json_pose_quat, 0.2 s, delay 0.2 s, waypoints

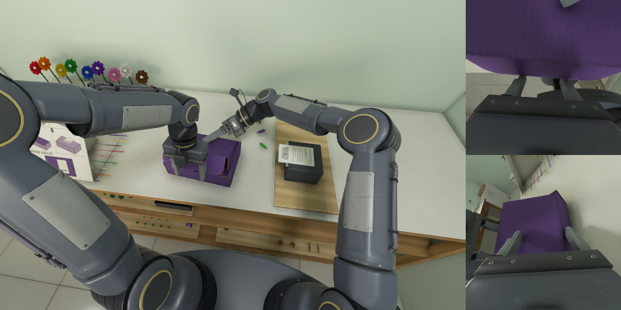R 512 171 856, -32 80 -52, 81 -6 -58, 91. L 352 198 865, -15 1 -99, -8 -100 0, 70. Base. Camera 45 14 1403, 59 10 -80, 17 -98 0
{"right": {"position": [0.512, 0.171, 0.856], "rotation": [0.479, -0.719, -0.491, -0.108], "gripper": 0.091}, "left": {"position": [0.352, 0.198, 0.865], "rotation": [0.004, -0.996, 0.038, 0.076], "gripper": 0.070}, "base": [0.000, 0.000, 0.000]}

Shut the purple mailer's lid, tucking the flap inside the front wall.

{"right": {"position": [0.510, 0.172, 0.855], "rotation": [0.475, -0.720, -0.495, -0.107], "gripper": 0.090}, "left": {"position": [0.375, 0.196, 0.848], "rotation": [-0.001, -0.998, 0.036, -0.053]}}
